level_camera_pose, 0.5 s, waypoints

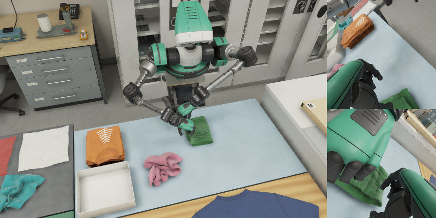R 128 1197 985, 8 100 1, 98 -8 16, 33, tips 15 13 124, 15 80 125, 7 44 74, -10 40 66, -22 39 59. L 112 1199 1102, 3 100 1, 97 -3 22, 34, tips 15 -13 125, 15 -80 125, 6 -44 74, -10 -40 66, -21 -39 60. Base. Camera 2077, 0 71 70, 100 1 0
R532799496508600501598492516033t500500500i500500500m500500500r500500500l500500500 L528800525503600501597497522034t500500500i500500500m500500500r500500500l500500500 B500500500

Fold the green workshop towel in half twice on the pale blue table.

R535812497537593506592463515035t500499500i500501500l501500500 L531812526531595507593468521033t500499500i500501500m500501500r500500499l500501500
